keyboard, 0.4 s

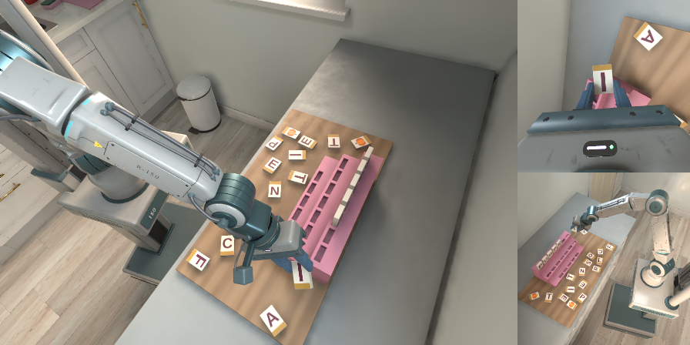R 16 566 147, 46 85 -24, -86 50 9, 35. Base. Camera 718, -9 83 55, 99 11 0

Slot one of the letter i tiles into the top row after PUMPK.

> d25 r31 w28 i20 e27 l19 x9
